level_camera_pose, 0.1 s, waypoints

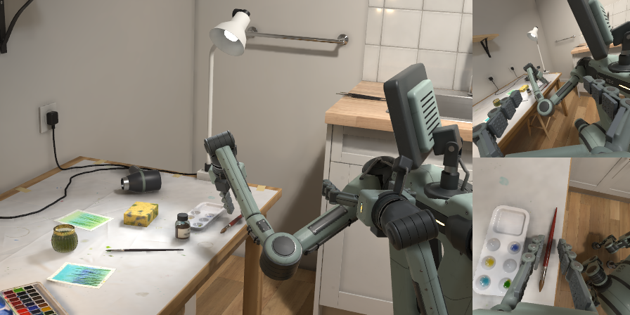R 26 710 1799, 21 87 46, 91 0 -41, 29. L 242 442 1251, -17 7 98, 98 5 17, 116. Camera 752, 1 30 95, 100 -3 0
R507678700521587546591500459029 L560611563483507598598505517116

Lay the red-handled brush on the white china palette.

R507679700520587546591500459029
